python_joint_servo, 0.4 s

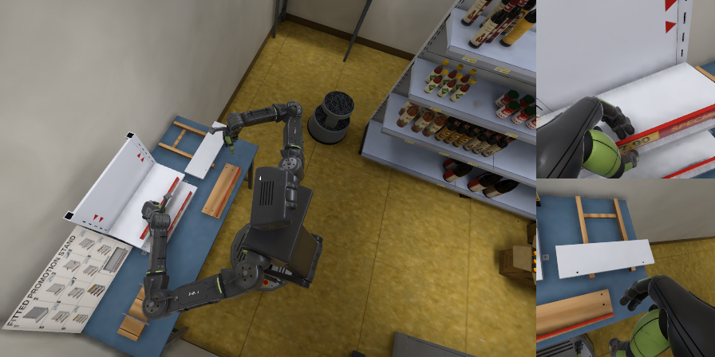R joints 70 74 -57 126 80 -101 94, 372 -300 315, -23 35 -91, 66 -63 -41, 49, tips 15 15 124, 24 79 125, 6 79 125, -10 41 66, -21 39 60. L joints 77 41 -87 102 47 -56 82, 559 89 235, 4 -35 -94, -100 -5 -2, 21, tips 15 -29 124, 24 -65 125, 6 -65 125, -10 -40 66, -22 -40 59. Torso joints 449. Base. Camera 35 247 1394, 8 -40 -91, -93 -37 8
right.servo_j([1.214, 1.291, -0.988, 2.201, 1.398, -1.756, 1.647])
right.gripper.move(0.049)
right.move_thumb(0.015, 0.015, 0.124)
right.move_index(0.024, 0.079, 0.125)
right.move_middle(0.006, 0.079, 0.125)
right.move_ring(-0.010, 0.041, 0.066)
right.move_little(-0.021, 0.039, 0.060)
left.servo_j([1.343, 0.718, -1.516, 1.784, 0.829, -0.972, 1.426])
left.gripper.move(0.021)
left.move_thumb(0.015, -0.029, 0.124)
left.move_index(0.024, -0.065, 0.125)
left.move_middle(0.006, -0.065, 0.125)
left.move_ring(-0.010, -0.040, 0.066)
left.move_little(-0.022, -0.040, 0.059)
torso.move(0.449)
base.move(0.000, 0.000, 0.000)

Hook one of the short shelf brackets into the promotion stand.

right.move_index(0.024, 0.078, 0.126)
right.move_middle(0.006, 0.079, 0.126)
right.move_ring(-0.010, 0.041, 0.065)
right.move_little(-0.022, 0.039, 0.060)
left.servo_j([1.380, 0.723, -1.494, 1.799, 0.876, -1.008, 1.406])
left.move_little(-0.021, -0.039, 0.060)
